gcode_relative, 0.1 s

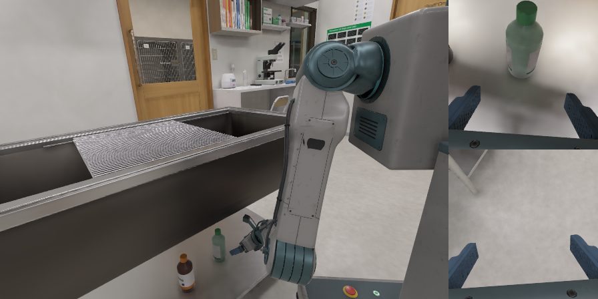R 719 -253 527, 15 41 -90, 98 -18 8, 110. L 332 458 147, 39 60 -70, 84 -55 -1, 100. Camera -457 402 867, 94 12 -32, 11 -99 -6

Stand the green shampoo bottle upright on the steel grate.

T1 G91 G1 X0.2 Y0.2 Z-0.1
T2 G91 G1 X0.1 Y0.4 Z-1.1
